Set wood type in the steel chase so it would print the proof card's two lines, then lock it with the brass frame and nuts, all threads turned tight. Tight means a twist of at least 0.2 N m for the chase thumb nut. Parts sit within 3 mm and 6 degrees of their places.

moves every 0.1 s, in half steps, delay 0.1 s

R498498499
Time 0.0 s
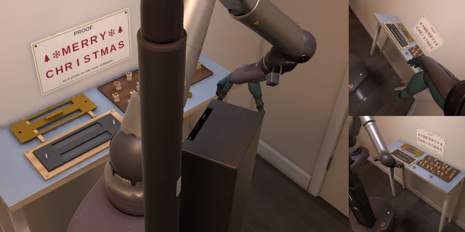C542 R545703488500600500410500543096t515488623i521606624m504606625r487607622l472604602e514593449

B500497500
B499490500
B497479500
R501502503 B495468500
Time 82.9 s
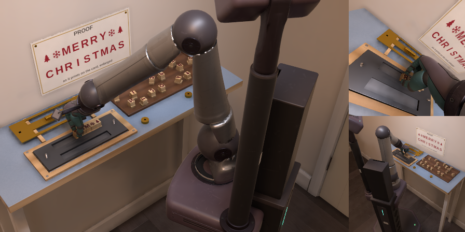C542 R428750510499600499437500578006t515532624i516559626m507545563r490543556l478542550e512640474

hold
Rt501508498i501492498
Rt499499500i499499499
Rt500497500i499501499
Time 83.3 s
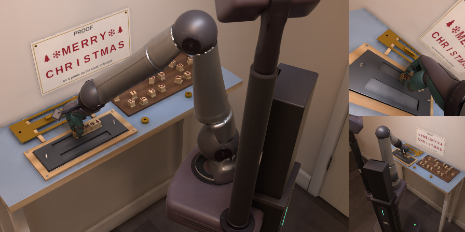C542 R428750510499600499437500578006t516532624i517560626m507545563r490543556l478542550e512640474

Rt500496500i499503499
Rt500495500i499506500m500500502r500499502l500499501
Rt499496500m500497504r500497503l501498505
Rt499499500m500500505r500498506l500499504
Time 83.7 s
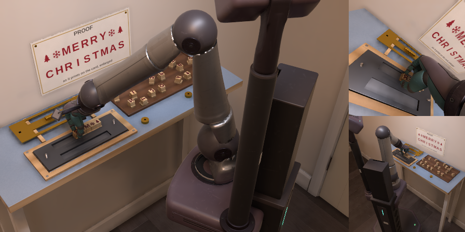C542 R428750510499600499437500578013t516527624i515565625m507545564r490542557l478541551e512640474

Rt499501500m500500504r500499504l501498504
Rm499502505l500499504
Rt500501500i500499500m499500506r500500502l501499504
R502496501r500500502
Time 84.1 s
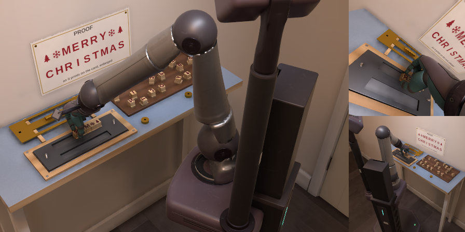C542 R428750510499600499437500578014t515527624i515567626m506544570r490540562l478539557e512640474

R503490499m500499503r500500502
R504474505r500500502l500500501
R509454513500502500500m500500501r500500502
R519444536499508502500r500500502
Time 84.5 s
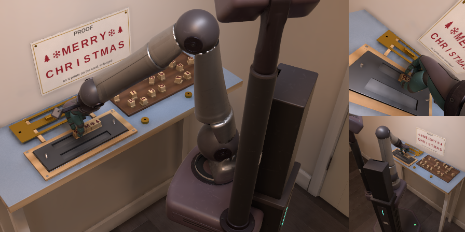C542 R428748510499600499437500578013t515527624i515566626m506543574r490540564l479539559e513639474

R534446569498514503500
R547460604498522503500
R559476630498528503500
R566490642498530503500
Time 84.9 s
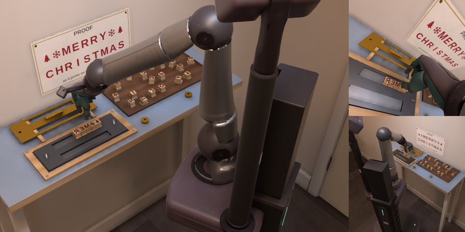C542 R433739523498600498444500583013t515527624i515566626m506543574r490540566l479539560e520638476

R567496648497532505500
R569500649498532506500
R569500649498532506500
R569502649500532504500
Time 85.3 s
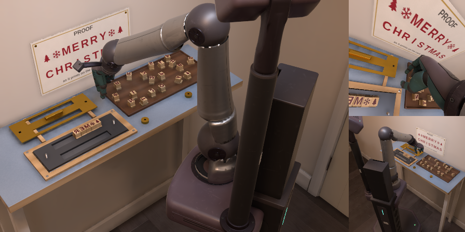C542 R444739548495600497461501592013t515527624i515566626m506543574r490540566l479539560e519638479

R570504647500532504500
R567512643500532504500
R563522635501530506500
R551526609500524504500
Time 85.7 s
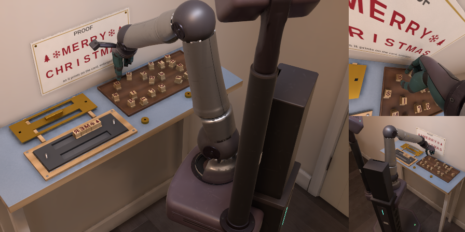C542 R455740573491600497479501598013t515527624i515566626m506543574r490540566l479539560e512640486

R535522575501516503500
R520512539
R509504515502504501500
hold
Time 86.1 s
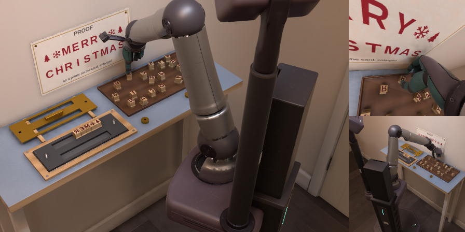C542 R461744586490599498488501599013t515527624i515566626m506543574r490540566l479539560e506643494

hold
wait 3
R502498497
R500498496
hold
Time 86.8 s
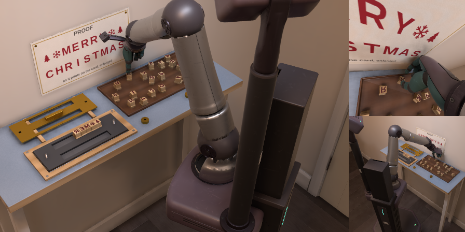C542 R461744586489599499489500599013t515527624i515566626m506543574r490540566l479539560e506643494

hold
hold
R508512503
R512524503500502500500
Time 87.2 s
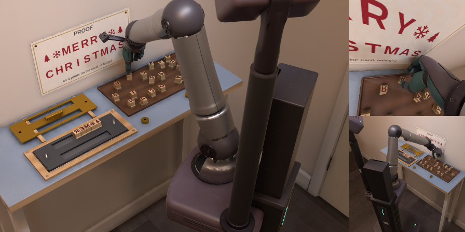C542 R461744586489599499489500599013t515527624i515566626m506543574r490540566l479539560e506643494

R511534502
R507534500
R504528498
R503518499t500505500i500494500
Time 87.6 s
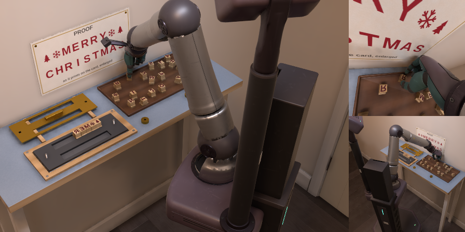C542 R462749586490599499490500599013t515527624i515566626m506543574r490540566l479539560e503644496

hold
Rt500505500i501493500
Rt500504500i501493500
Rt500505499i501493498
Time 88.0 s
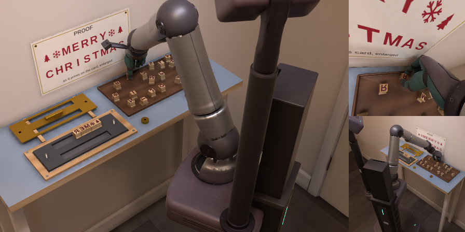C542 R462751587489599499490500599007t515531625i515561626m506544574r490540566l479539560e502645497

Rt501511496i502488495m500500497r500500497l501500498
Rt502517494i503485493
Rm500500497r500500497l501500497
Rt502517495i502485495m500500497r500500497l501500497
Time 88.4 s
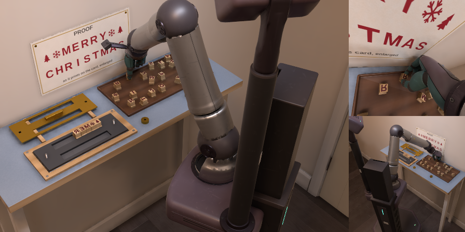C542 R462751587490599499490500599005t515532624i516559625m506544572r490540563l479539558e502645497

Rm500500497r500500497
Rm500500497r500500497l500500498
R501494498t502515495i503484494m500500497r500500497l500500498
R501484498
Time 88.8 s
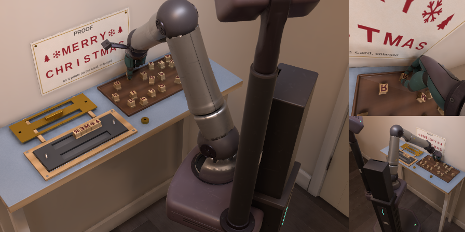C542 R462751587490599499490500599005t515532624i516560626m506544568r490540560l479539555e502645497

R501464498m500500497r500501498l500501498
R499446494500494500500
R493436481500474500500t502516495m500500497r500501498
R486442463498452499500
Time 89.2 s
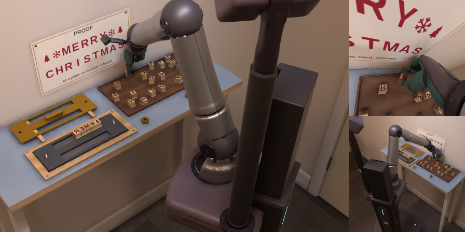C542 R462745586490599498488500599005t515532624i517559626m506544565r490541558l479540552e505644495

R479458448498432499500m500501498r499501499l500501499
R472476439498418499500
R468488435498410499500
R466494431497404501500r500502499l500501499
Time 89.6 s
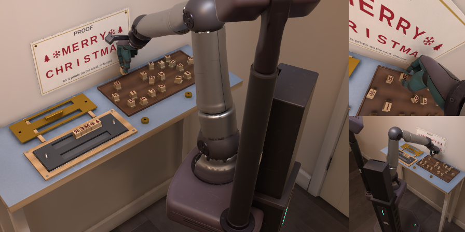C542 R458738577493600494450502586005t515532624i517560626m506545563r490542557l478541552e518640495

R461496427496400500500
R458498421496392500500
R456500417497386498500
R456500413498382499500
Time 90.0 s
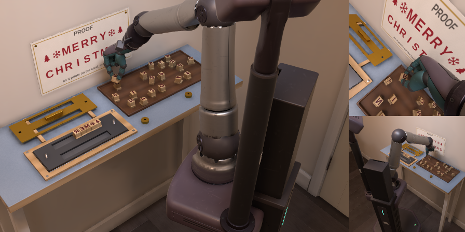C542 R452738564500599489410504542005t515532624i517559626m506545563r490543556l478542551e526641500

R457500411498382499500
R458500409498382496500
R458500409498382496500
R457500408500382496500
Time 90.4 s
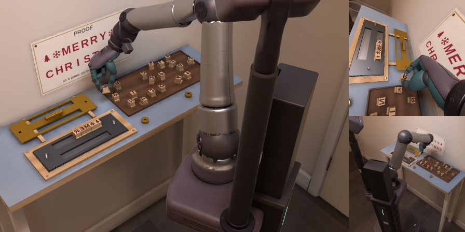C542 R445738549508599492404506474005t515532624i517559626m506545563r490543556l478542551e525644510

R458500409500382496500
R458500409502382497500
R460500410501384498500
R460500410501384498500
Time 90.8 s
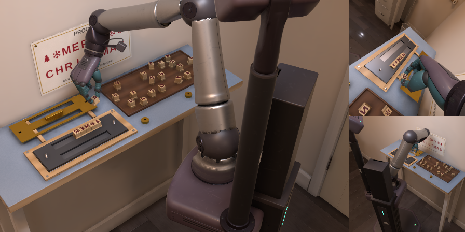C542 R437738534513599501444509417005t515532624i517559626m506545563r490543556l478542551e517650520

R461500409503384499500
R461504409503384499500
R463508410504386500500t503516495
R466518416504392500500
